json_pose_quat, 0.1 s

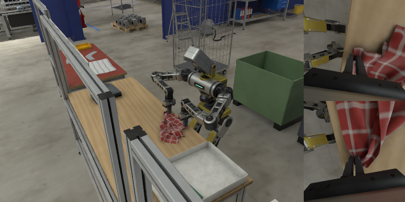R 274 -189 814, 1 0 -100, 100 1 1, 7. L 287 43 814, 0 0 -100, 99 -11 0, 10. Base. Camera 1315 1222 1977, -45 -73 -51, -83 55 -6
{"right": {"position": [0.274, -0.189, 0.814], "rotation": [0.004, 0.702, 0.712, 0.001], "gripper": 0.007}, "left": {"position": [0.287, 0.043, 0.814], "rotation": [0.002, -0.745, -0.667, 0.000], "gripper": 0.010}, "base": [0.000, 0.000, 0.000]}

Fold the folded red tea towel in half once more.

{"right": {"position": [0.274, -0.189, 0.813], "rotation": [0.004, 0.702, 0.712, 0.000], "gripper": 0.012}, "left": {"position": [0.287, 0.043, 0.813], "gripper": 0.008}}
